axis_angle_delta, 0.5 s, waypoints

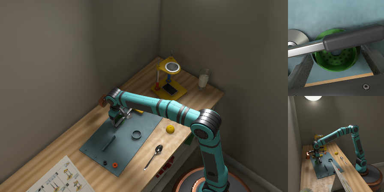R 683 355 32, 0 0 -100, -45 89 0, 88. Base. Camera -181 640 1347, 56 -31 -77, -49 -87 0

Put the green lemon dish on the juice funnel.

position: 0.0 0.0 0.0; gripper: 5.8
base: 0.0 0.0 0.0
